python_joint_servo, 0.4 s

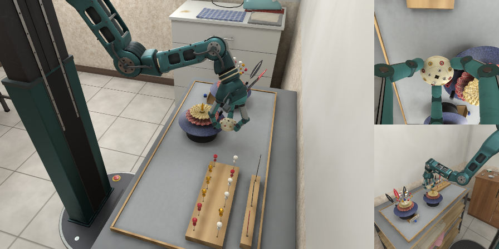R joints -8 21 88 -24 -76 -144, 552 26 118, 0 0 -100, -88 48 0, 49, tips 0 -32 152, 29 17 152, -29 17 152. Torso joints 792. Base. Camera 638 -674 675, -24 74 -63, 95 30 -1
arm.servo_j([-0.146, 0.363, 1.530, -0.413, -1.324, -2.511])
arm.gripper.move(0.049)
arm.move_thumb(0.000, -0.032, 0.152)
arm.move_index(0.029, 0.017, 0.152)
arm.move_middle(-0.029, 0.017, 0.152)
torso.move(0.792)
base.move(0.000, 0.000, 0.000)

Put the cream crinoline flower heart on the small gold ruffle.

arm.servo_j([-0.251, 0.215, 1.956, -0.324, -1.540, -2.726])
arm.gripper.move(0.035)
arm.move_thumb(0.000, -0.018, 0.147)
arm.move_index(0.008, 0.007, 0.144)
arm.move_middle(-0.009, 0.007, 0.144)
